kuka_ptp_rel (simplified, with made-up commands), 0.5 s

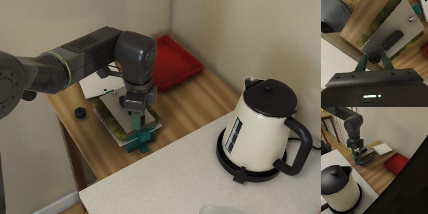R joints 44 34 73 0 73 71, 394 -414 113, 0 0 -100, 91 -42 0, 43. Torso joints 374. Camera -223 -273 838, 65 -21 -73, -28 -96 3

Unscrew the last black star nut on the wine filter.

PTP_REL {A1 0.09, A2 0.03, A3 -0.02, A4 0.06, A5 0.05, A6 63.24}
